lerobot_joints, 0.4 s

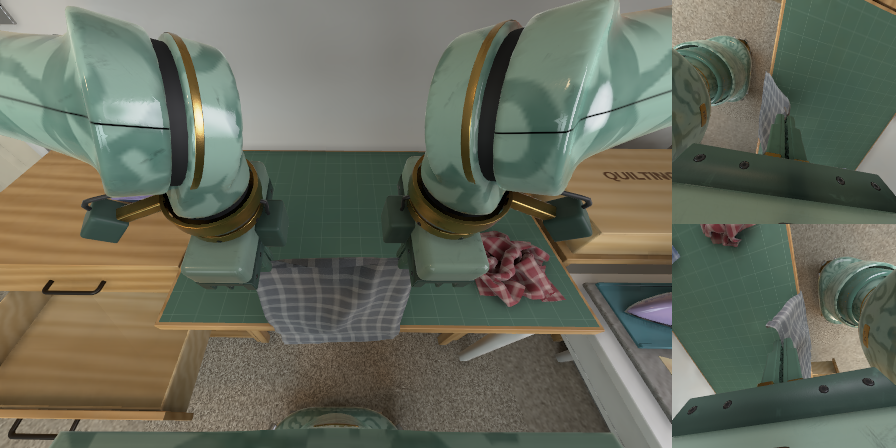R joints 120 30 -88 138 135 -106 52, 319 -88 1055, 18 1 -98, -98 0 -18, 2. L joints 112 30 -82 139 138 -115 57, 317 92 1050, 17 0 -99, 99 -1 17, 2. Torso joints 295. Base. Head 0 52. Camera 159 0 1324, 62 0 -78, 0 -100 0
{"right_j1.pos": 119.5, "right_j2.pos": 29.9, "right_j3.pos": -88.0, "right_j4.pos": 138.1, "right_j5.pos": 135.0, "right_j6.pos": -106.5, "right_j7.pos": 52.0, "right_grip.pos": 2, "left_j1.pos": 112.2, "left_j2.pos": 30.0, "left_j3.pos": -82.2, "left_j4.pos": 138.6, "left_j5.pos": 137.7, "left_j6.pos": -115.3, "left_j7.pos": 57.0, "left_grip.pos": 2, "t1.pos": 295.1, "forward.pos": 0.0, "left.pos": 0.0, "turn_left.pos": 0.0, "pan.pos": 0.1, "tilt.pos": 51.6}

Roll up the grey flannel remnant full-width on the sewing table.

{"right_j1.pos": 112.2, "right_j2.pos": 30.4, "right_j3.pos": -92.1, "right_j4.pos": 135.9, "right_j5.pos": 122.2, "right_j6.pos": -107.4, "right_j7.pos": 50.0, "right_grip.pos": 0, "left_j1.pos": 103.7, "left_j2.pos": 30.8, "left_j3.pos": -84.8, "left_j4.pos": 136.7, "left_j5.pos": 125.2, "left_j6.pos": -118.3, "left_j7.pos": 54.9, "left_grip.pos": 0, "t1.pos": 294.1, "forward.pos": -0.1, "left.pos": 0.0, "turn_left.pos": 0.0, "pan.pos": 0.1, "tilt.pos": 51.7}
